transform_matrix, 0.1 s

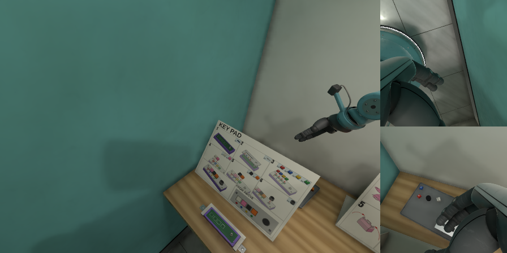R 451 -500 328, 28 62 -73, 39 -77 -50, 39, tips 15 20 124, 21 74 126, 4 74 125. L 221 241 -22, 80 -56 -24, 21 -11 97, 96, tips 15 12 123, 21 -106 124, 4 -106 125. Base. Head -13 38. Camera 121 -19 710, 77 -18 -61, -23 -97 0
right matrix: 0.875 0.391 0.285 0.451 0.145 -0.775 0.616 -0.500 0.461 -0.498 -0.735 0.328; gripper: 0.039; thumb: 0.015 0.020 0.124; index: 0.021 0.074 0.126; middle: 0.004 0.074 0.125
left matrix: 0.568 0.210 0.796 0.221 0.822 -0.114 -0.557 0.241 -0.026 0.971 -0.237 -0.022; gripper: 0.096; thumb: 0.015 0.012 0.123; index: 0.021 -0.106 0.124; middle: 0.004 -0.106 0.125
base: 0.000 0.000 0.000
head: -0.235 0.661

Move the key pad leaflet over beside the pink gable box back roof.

right matrix: 0.874 0.391 0.286 0.450 0.145 -0.774 0.616 -0.501 0.463 -0.497 -0.734 0.328; middle: 0.004 0.074 0.126
left matrix: 0.568 0.208 0.796 0.220 0.823 -0.115 -0.557 0.240 -0.024 0.971 -0.236 -0.021
base: 0.031 0.019 0.019
